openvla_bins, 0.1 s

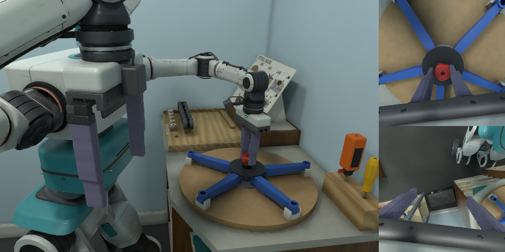R -105 66 427, 0 92 39, 22 -38 90, 128. L 196 107 943, -1 92 39, -36 -37 86, 39. Base. Camera 1350, 0 -92 -39

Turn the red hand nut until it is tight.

128 128 128 128 128 128 255 128 128 128 128 169 145 0 128 128 128
